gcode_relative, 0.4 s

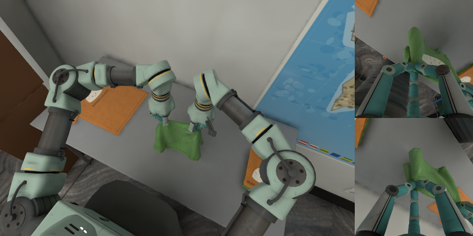R 516 -65 273, 0 0 -100, -22 98 0, 3, tips 0 -4 146, 9 7 146, -11 8 145. L 486 73 273, 0 0 -100, 95 -30 0, 2, tips 0 11 144, 7 -2 143, -8 -4 143. Base. Camera 160 -128 888, 49 21 -85, 43 -90 3

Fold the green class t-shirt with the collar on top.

T1 G91 G1 X-4.7 Y-3.7 Z0.7 A0.0 B0.1 C-9.7 S22.0
T2 G91 G1 X18.5 Y-2.1 Z1.0 A0.5 B-0.2 C-9.7 S9.9
